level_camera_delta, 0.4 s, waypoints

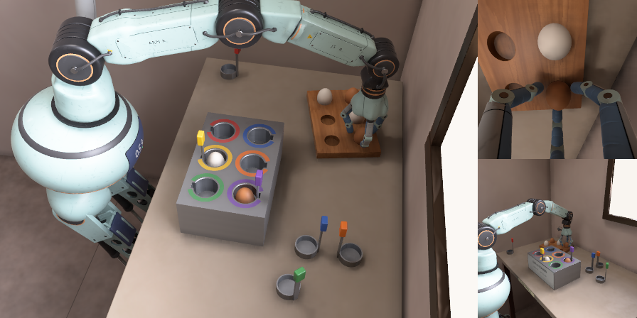R 325 1041 1007, 0 100 0, 85 0 -53, 49, tips 0 -33 147, 28 17 147, -28 16 147. Base. Camera 1088, 0 75 66, 100 1 0

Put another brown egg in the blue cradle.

R500502500501500500474t500509500i494496500m506496500 B500500500
